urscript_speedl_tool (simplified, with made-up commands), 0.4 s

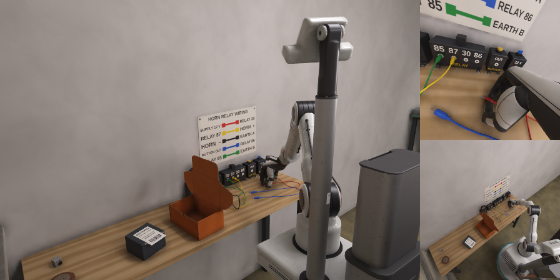R 282 764 1569, -29 96 -6, -21 0 98, 2, tips 25 49 154, 26 83 156, 9 62 105, -14 57 94, -31 56 84. Base. Camera 761, -1 28 96, 100 5 0

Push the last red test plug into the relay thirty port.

speedl(in_tool([0.000, 0.000, 0.000, 0.00, 0.00, 0.00]), a=5)
rq_move(255)
set_thumb([0.000, -0.001, -0.001])
set_index([-0.001, -0.001, 0.000])
set_middle([0.000, 0.000, 0.000])
set_ring([0.000, 0.000, 0.000])
set_little([0.000, 0.000, 0.000])
set_base([0.000, 0.000, 0.000])
